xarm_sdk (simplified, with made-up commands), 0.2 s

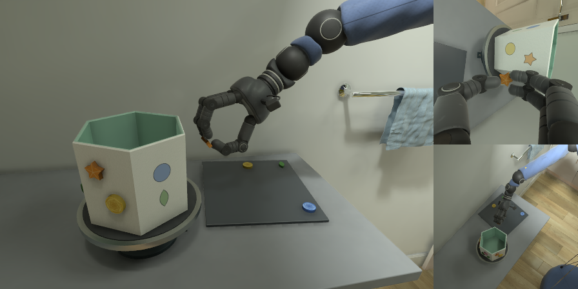R 779 -130 186, 7 81 -58, 21 56 80, 15, tips 0 -21 159, 15 17 160, -15 16 160. Camera 346 129 408, 76 -50 -42, -54 -84 2
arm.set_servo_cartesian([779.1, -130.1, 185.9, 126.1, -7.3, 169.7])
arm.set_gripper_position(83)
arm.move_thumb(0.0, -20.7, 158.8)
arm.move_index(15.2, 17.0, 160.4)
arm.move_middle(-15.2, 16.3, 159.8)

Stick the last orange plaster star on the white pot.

arm.set_servo_cartesian([755.1, -113.7, 201.9, 110.9, -5.9, 167.9])
arm.set_gripper_position(1)
arm.move_thumb(0.0, -15.7, 155.8)
arm.move_index(15.2, 12.1, 158.3)
arm.move_middle(-15.2, 12.4, 157.8)
